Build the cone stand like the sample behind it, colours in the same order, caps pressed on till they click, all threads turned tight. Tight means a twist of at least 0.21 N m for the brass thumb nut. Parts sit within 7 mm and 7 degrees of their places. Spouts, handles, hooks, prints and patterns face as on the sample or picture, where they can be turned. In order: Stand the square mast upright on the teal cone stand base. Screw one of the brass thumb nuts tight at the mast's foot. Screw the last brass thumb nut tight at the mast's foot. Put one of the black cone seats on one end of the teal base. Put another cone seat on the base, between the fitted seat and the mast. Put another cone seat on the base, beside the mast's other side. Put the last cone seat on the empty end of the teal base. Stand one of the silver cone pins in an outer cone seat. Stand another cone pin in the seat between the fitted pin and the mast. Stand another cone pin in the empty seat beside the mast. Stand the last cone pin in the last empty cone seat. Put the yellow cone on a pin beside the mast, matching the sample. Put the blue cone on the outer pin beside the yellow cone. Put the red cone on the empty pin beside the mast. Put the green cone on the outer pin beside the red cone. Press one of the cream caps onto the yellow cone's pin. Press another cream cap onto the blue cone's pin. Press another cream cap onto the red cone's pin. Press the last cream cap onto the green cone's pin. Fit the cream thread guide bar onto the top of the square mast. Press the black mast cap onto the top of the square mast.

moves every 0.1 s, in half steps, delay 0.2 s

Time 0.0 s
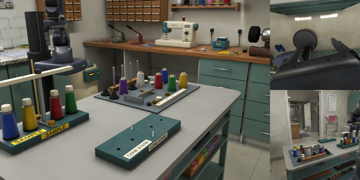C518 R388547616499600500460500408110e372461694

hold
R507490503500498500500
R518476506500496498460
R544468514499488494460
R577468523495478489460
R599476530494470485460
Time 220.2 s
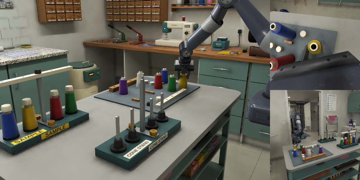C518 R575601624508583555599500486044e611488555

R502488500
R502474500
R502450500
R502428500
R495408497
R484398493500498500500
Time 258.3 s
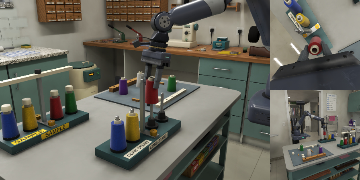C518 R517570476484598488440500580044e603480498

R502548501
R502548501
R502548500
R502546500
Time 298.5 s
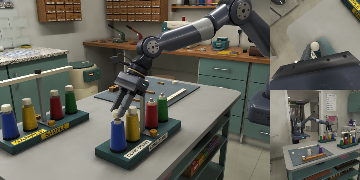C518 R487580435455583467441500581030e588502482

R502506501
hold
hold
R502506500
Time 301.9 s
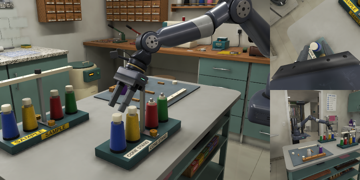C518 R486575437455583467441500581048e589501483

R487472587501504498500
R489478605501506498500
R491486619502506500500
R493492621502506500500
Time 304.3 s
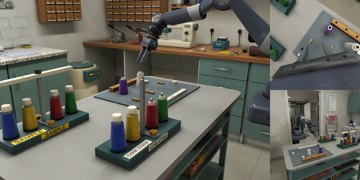C518 R510568584457589487472501596048e603490546

R574498598501508498500
R576498597501508498500
R579500595501508496500
R581500594501508496500
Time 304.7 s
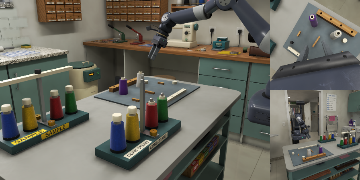C518 R526568606457590490478500597048e609490556

R582502588501508498500
R586506587501506498500
R585520583501506498500
R584538577501506498500
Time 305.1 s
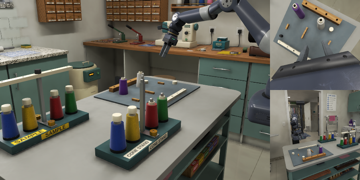C518 R544568626459591493483500599048e617492565

R575560565501506498500
R563582549
R541602527500502500500
R521608512500502500500
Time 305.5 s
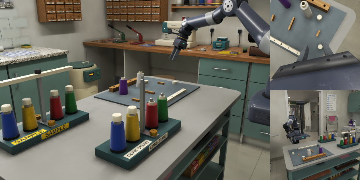C518 R562582643460592495487500599048e624500576

R507594503
R504578499
R501552498
R501532498
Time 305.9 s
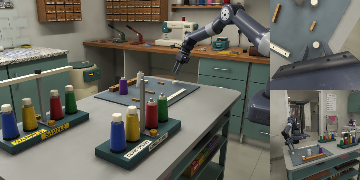C518 R565601645460592494488501599048e624507581

R500516498
hold
hold
hold
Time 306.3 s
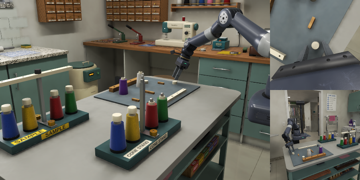C518 R565608645460592495488501599048e623512583

hold
hold
hold
R501498496
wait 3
R500508498
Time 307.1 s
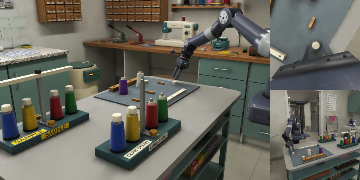C518 R565608644460592495488501599048e623511583

R500518498
R500526498
R500528498
R501522498
R502512500
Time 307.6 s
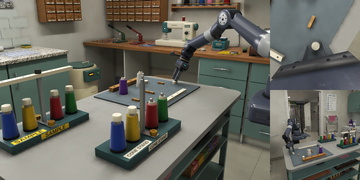C518 R564612644460592495488501599048e622514584

R502506500
hold
hold
R501498498502500500460
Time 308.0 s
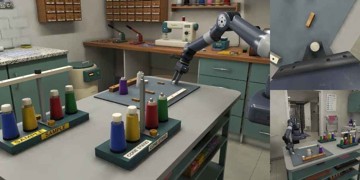C518 R564615644460592495488501599048e622516584

R501498498502500500460
R500498498500500500460
R500498500500500500462
hold
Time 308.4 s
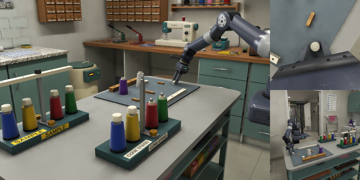C518 R565615644461592495488500599037e622515584

hold
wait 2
R501486498
R499474494
R494462475500498500500
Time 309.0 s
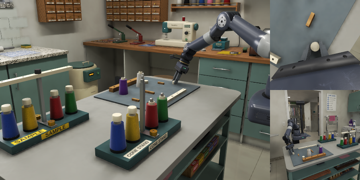C518 R564615644461592495488500599031e621516584

R489454453500494500500
R481452428500490500500
R474456407500488500500
R472462396500486500500
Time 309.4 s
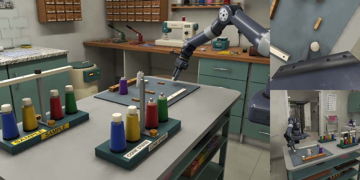C518 R562607637461592495485500599031e621508580

R472466389500484500500
R472470387498482500500
R472472387498480499500
R472472387500478498500
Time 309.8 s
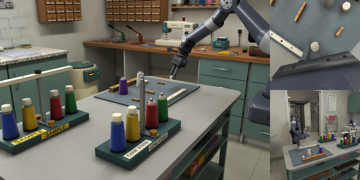C518 R556599614462592491474499597031e619494568

R472472389500478500500
R473472391498478500500
R471472392498478500500
R470472388498476500500
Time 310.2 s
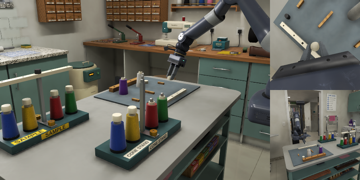C518 R549593590464592485459500591031e616485556

R472472389500476500500
R475472391500476500500
R475472393498476500500
R473472393498478500500
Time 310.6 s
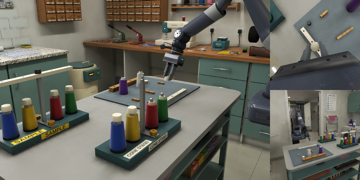C518 R542587566468592478443500582031e615479543

R473472393498478500500
R473472391500476500500
R473472391500476500500
R473472393498478500500
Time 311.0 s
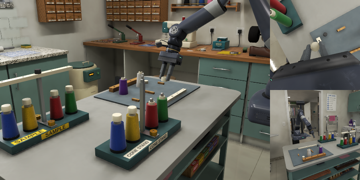C518 R536581542472592472430500571031e613475532

R473472393499480502500
R475472393499480502500
R473470391498480500500
R473472391500480500500
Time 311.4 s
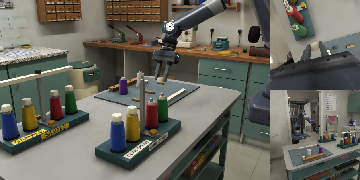C518 R528575515477592468418500557031e611474520

R473474393500482500500
R475478393498484500500
R474486397498486500500
R478498415498490500500
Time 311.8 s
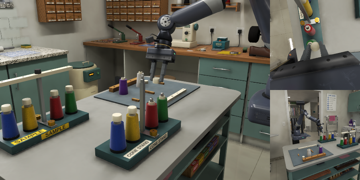C518 R522570494482592465411500546031e608475513

R483510434498494500500
R491520461
R498526482500498502500
R501522494
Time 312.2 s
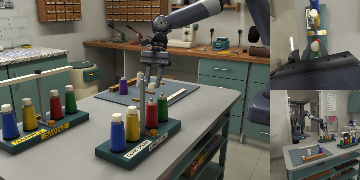C518 R518571476485592464408501540031e603479505

R502514500500500500500
R502506501
hold
hold
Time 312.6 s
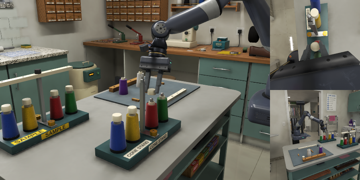C518 R517575475485592464408500540031e601481503

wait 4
R503498503
hold
hold
hold
R502506501
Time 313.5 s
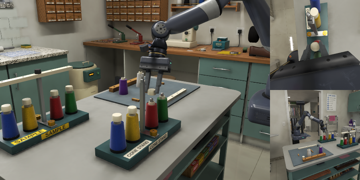C518 R517575475484592464408500540031e601481504

R502514501
R502518501
R502518500
R502516500
R502514501
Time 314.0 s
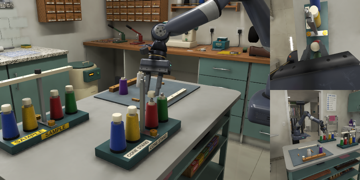C518 R517578475485592464408500540031e600482504

R502512501
R502512501
hold
hold
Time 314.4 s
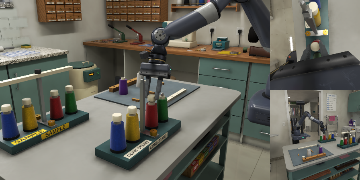C518 R517582475485592464408500540031e598484504

R502506500
R501512498
R501516498500500500500
R501522498
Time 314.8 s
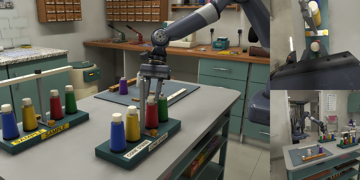C518 R517582475484592463408500540031e598484503

R504528499
R504532499
hold
R504530499
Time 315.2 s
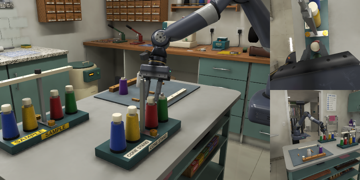C518 R517583475483591463408499540031e598484503

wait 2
R504520501
R507510503
R505504505
R505500505
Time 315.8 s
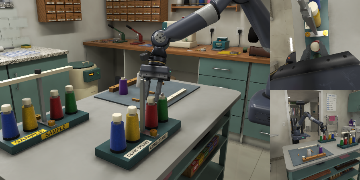C518 R517583475483591463408500540031e598484503

R505498503
hold
hold
R504498501500500500511
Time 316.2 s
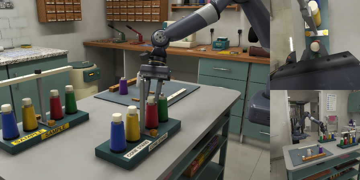C518 R517583475484592463408500540031e598484504

hold
R502498501
hold
hold
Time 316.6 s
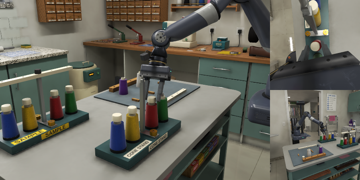C518 R517583475484592463408500540042e598484504

hold
R503478503
R505458511500502500500
R512454542499508502500
R522464577496514501506
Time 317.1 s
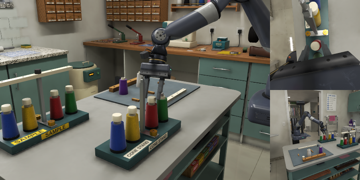C518 R518579476484592463409500540042e600482504

R525484601496520501500
R523504610497522503500
R520512612497524503500
R520512614495526503500
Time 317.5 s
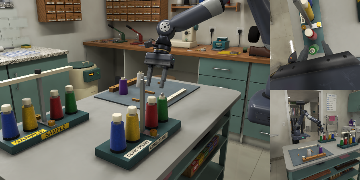C518 R522575493478590463414500551048e606477510

R518512613495528503500
R516512615497532503500
R514512612497532505500
R512512612497532505500
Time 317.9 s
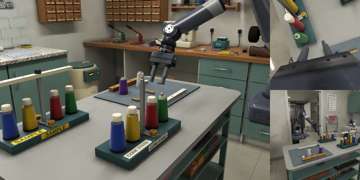C518 R526578518469588465426500567048e610475521

R509512617495534505500
R506512616496534507500
R504512614497536507500
R502512615497536507500
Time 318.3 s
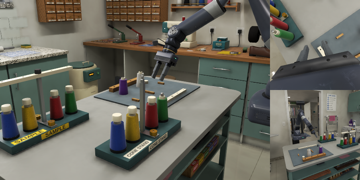C518 R528580543457586471445501584048e612476531

R500512615497534507500
R498510617499536506500
R498512615499536506500
R496512614500534508500
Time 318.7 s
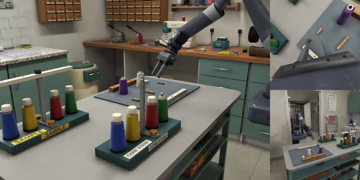C518 R528583569447583483470501595048e613479541

R492512615500534508500
R490510617500534508500
R490510617499534506500
R488510618501532506500
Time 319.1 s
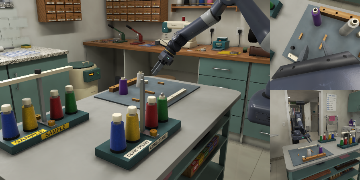C518 R526587598439579499499500600048e611487554

R486512618501530506500
R484512619501528506500
R482510617503526505500
R481512613503524505500
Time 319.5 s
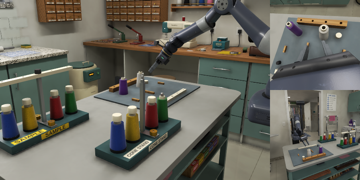C518 R523589621437577512519501598048e610495562

R481526603503522505500
R483544586503518503500
R488556554503512503500
R493558522
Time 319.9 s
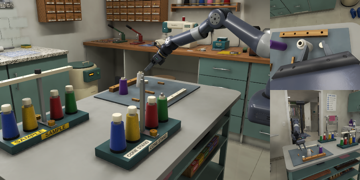C518 R519596647438575525537500593048e606517574

R497546505
R500532500500500500500
R501514498
hold
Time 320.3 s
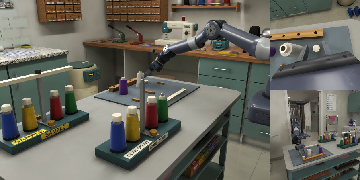C518 R518606650438574527539500592048e604526576

R501498498
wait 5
R501498498
hold
R500498498
hold
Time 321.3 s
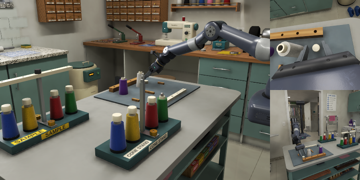C518 R518607650438574527539500592048e604527577

R501498498
hold
R502506500
R500518500
R500526498
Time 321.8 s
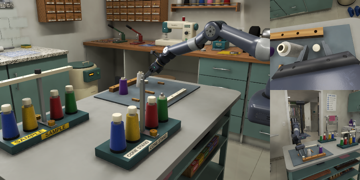C518 R518607650438574527539500592048e604527577

R501528498
R501524498
R502514500
hold
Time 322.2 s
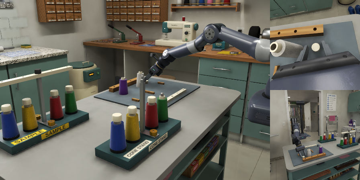C518 R517613650438574526539500592048e603531577

R502500500
R502498500500500500460
R502498500500500500460
R502498500500500500460
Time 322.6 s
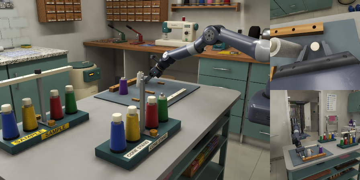C518 R517615650438574527539500592048e603532577

R502498500500500500466
hold
hold
hold
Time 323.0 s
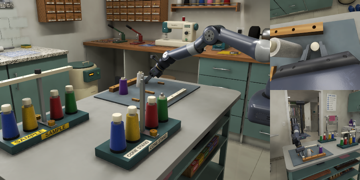C518 R517615650438574526539500592030e603532577

hold
R501488498
R507476494
R517462477500496500500
R529454458500492500500
R540452433500488500500
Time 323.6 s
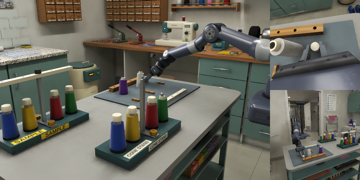C518 R519610648438574526538500592030e604526576

R548456415500484500500
R549460402500480500500
R549464394500476500500
R545468393498474499500
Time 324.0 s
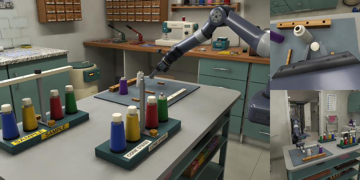C518 R527602633435574520530500596030e608509572

R541472392498472499500
R538472389500470500500
R535470385500470500500
R531468384498470500500
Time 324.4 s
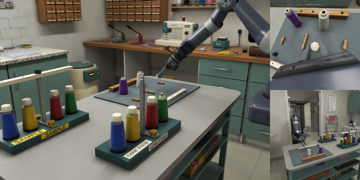C518 R537595610433574507511500599030e615492563

R527470385498468500500
R520470384500466500500
R516470383500466500500
R512470382498466500500
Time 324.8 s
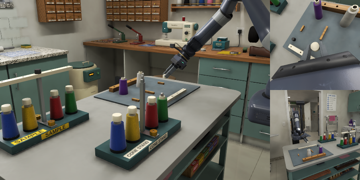C518 R543588585433574492488500599030e620481553

R508470385498468499500
R502470383500468498500
R497470382500468500500
R492470385498468500500
